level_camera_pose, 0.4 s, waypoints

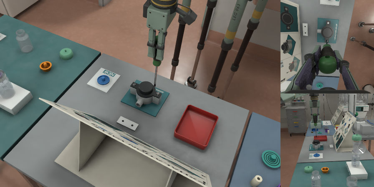R 61 485 564, -1 100 1, 40 -1 92, 31. Camera 734, 1 77 63, 100 -2 0
R515621391499600501540499592031

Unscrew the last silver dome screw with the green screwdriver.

R509621395501600500597499525021
